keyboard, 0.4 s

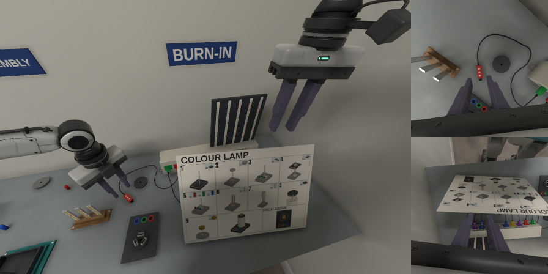R 191 202 275, -1 100 -1, -100 -1 -1, 32. L -310 472 251, 0 100 1, 53 0 85, 36. Base. Head 0 41. Camera 559, 0 66 75, 100 0 0

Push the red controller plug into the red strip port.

L> a1 f15 w1 x6
